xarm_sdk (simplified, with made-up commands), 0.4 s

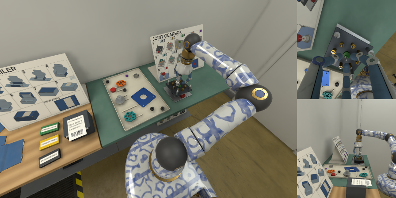R 387 -294 90, 0 0 -100, -100 5 0, 24, tips 0 -21 147, 17 10 146, -17 10 146. Base. Camera 6 117 612, 54 -27 -80, -45 -89 0
arm.set_servo_cartesian([387.4, -294.2, 89.7, 179.9, 0.1, -92.6])
arm.set_gripper_position(146)
arm.move_thumb(0.0, -20.7, 146.5)
arm.move_index(17.3, 10.2, 146.4)
arm.move_middle(-17.3, 9.9, 146.3)
base.move(0.0, 0.0, 0.0)

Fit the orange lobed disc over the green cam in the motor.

arm.set_servo_cartesian([386.7, -294.1, 115.2, 179.9, 0.1, -92.6])
arm.set_gripper_position(145)
arm.move_thumb(0.0, -20.8, 146.5)
arm.move_index(17.4, 10.5, 146.3)
arm.move_middle(-17.5, 9.8, 146.2)
